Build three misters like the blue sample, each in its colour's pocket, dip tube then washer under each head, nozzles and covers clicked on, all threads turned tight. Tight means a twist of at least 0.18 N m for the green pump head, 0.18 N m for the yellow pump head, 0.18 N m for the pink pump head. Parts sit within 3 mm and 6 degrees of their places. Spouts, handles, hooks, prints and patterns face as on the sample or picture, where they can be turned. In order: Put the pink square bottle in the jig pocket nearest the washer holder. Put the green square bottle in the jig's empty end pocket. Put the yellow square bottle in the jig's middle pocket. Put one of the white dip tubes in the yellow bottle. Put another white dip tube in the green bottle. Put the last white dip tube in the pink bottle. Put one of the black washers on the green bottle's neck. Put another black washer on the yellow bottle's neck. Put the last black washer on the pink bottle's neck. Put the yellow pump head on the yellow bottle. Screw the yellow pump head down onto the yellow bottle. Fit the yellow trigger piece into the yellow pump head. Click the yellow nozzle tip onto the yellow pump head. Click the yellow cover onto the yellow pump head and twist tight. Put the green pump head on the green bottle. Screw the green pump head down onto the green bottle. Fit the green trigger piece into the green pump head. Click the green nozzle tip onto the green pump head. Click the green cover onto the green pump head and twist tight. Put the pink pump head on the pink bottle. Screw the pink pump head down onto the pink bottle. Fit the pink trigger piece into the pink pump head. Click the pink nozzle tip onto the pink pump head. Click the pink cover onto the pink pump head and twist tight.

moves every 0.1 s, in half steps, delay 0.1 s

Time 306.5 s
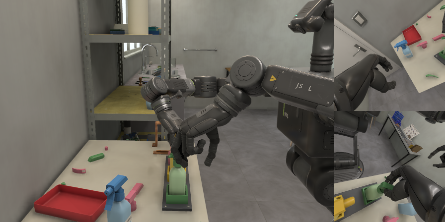C515 R510591466501600498561498421014t514531624i524558625m506561625r490540564l479539558e541551542 L517567396500600500600500497037t514479624i523428625m507427626r490460566l479461560e600531344

R500500502500600500500t503518494i498492497m499492497r500500497l501501497e516488594
R500500502500610500500m499492497r500500497e520462591
R502500502498602500500t503517495r500500497l500500498
R502500500498592500500r500500497l500500498
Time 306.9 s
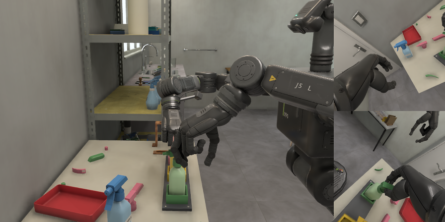C515 R510592466499600499497499400013t514531624i523558625m506561625r490540561l479540555e545545559 L517567396500600500600500497037t514479624i523428625m507427626r490460566l479461560e600531344

R502500500498586500500
R502500500500582500500t504517495m500493497r500501497l500501498
R502500502500582500500e502470498
R502500502500584500500
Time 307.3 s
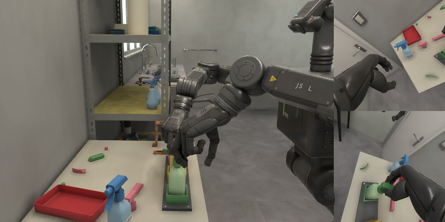C515 R509592466499600499444499417013t514531624i523558625m506561625r490541557l479541552e546536562 L517567396500600500600500497037t514479624i523428625m507427626r490460566l479461560e600531344

R502500502500594500500r499501499l500501499
R502500502500602500500
R502502502500610500500
R502502502502618500500i499491497r500502499l500500499e481486402
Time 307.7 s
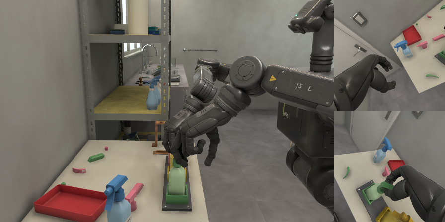C515 R509592466498600500404498471013t514531624i523558625m506561625r490542556l478542551e544534553 L517567396500600500600500497037t514479624i523428625m507427626r490460566l479461560e600531344

R502502502502626498500
R502502504502626498500
R504502504502612500500e495512396
R504502504502594500500
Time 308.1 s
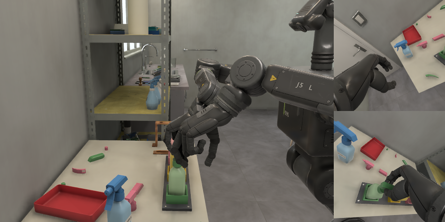C515 R509592467499600500414499550013t514531624i524558625m506561625r490543556l478542551e541534532 L517567396500600500600500497037t514479624i523428625m507427626r490460566l479461560e600530344

R504500504502558498500
R504500502502528498500
hold
hold
